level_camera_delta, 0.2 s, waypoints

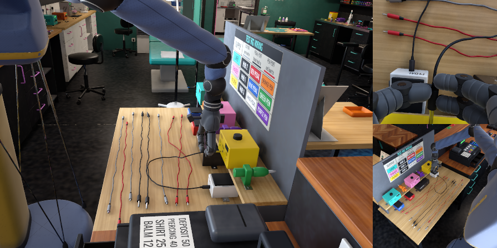R 101 562 952, -3 100 0, -14 -1 99, 4, tips 0 -16 159, 15 8 161, -15 13 160. Base. Camera 1501, 2 43 90, 100 -5 0

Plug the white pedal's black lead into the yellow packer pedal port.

R508500500499500501496t500503499i500497498m500497499 B500500500
